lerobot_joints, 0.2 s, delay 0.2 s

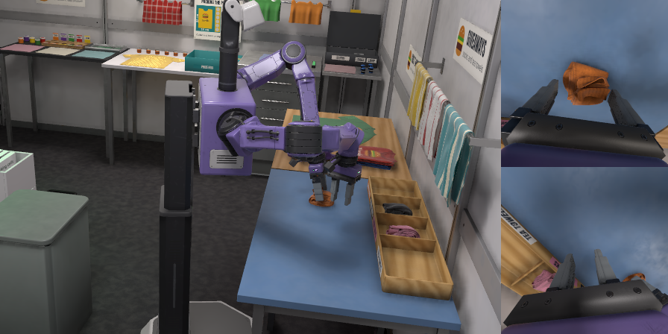R joints 125 61 52 124 -53 -90 33, 415 -233 948, 0 -1 -100, -77 64 0, 38. L joints 125 8 36 118 -83 -36 90, 427 52 840, 23 -9 -97, 35 94 0, 94. Torso joints 743. Base. Camera -108 -1856 1709, 13 92 -37, 99 -11 6
{"right_j1.pos": 124.9, "right_j2.pos": 60.8, "right_j3.pos": 51.7, "right_j4.pos": 124.4, "right_j5.pos": -53.5, "right_j6.pos": -90.2, "right_j7.pos": 33.4, "right_grip.pos": 41, "left_j1.pos": 125.5, "left_j2.pos": 7.9, "left_j3.pos": 36.0, "left_j4.pos": 118.1, "left_j5.pos": -83.4, "left_j6.pos": -35.7, "left_j7.pos": 90.1, "left_grip.pos": 100, "t1.pos": 743.2, "forward.pos": 0.0, "left.pos": 0.0, "turn_left.pos": 0.0}

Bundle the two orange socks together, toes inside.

{"right_j1.pos": 124.9, "right_j2.pos": 60.8, "right_j3.pos": 51.7, "right_j4.pos": 124.4, "right_j5.pos": -53.5, "right_j6.pos": -90.2, "right_j7.pos": 33.4, "right_grip.pos": 41, "left_j1.pos": 122.8, "left_j2.pos": 5.2, "left_j3.pos": 33.8, "left_j4.pos": 117.8, "left_j5.pos": -96.4, "left_j6.pos": -33.7, "left_j7.pos": 101.7, "left_grip.pos": 100, "t1.pos": 743.2, "forward.pos": 0.0, "left.pos": 0.0, "turn_left.pos": 0.0}
